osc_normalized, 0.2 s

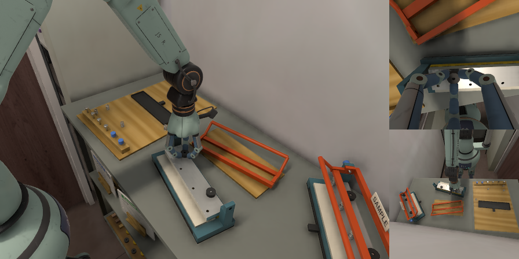R 440 -59 72, 1 -2 -100, -70 -72 1, 20, tips 0 -19 146, 15 8 146, -15 8 146. Base. Camera 97 -504 614, 50 59 -63, 77 -63 3

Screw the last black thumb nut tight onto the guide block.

[-0.003, 0.002, 0.004, 0.013, -0.008, -0.645, 0.92, 0.000, -0.050, 0.025, 0.044, 0.038, 0.031, -0.049, 0.039, 0.030, 0.000, 0.000, 0.000]
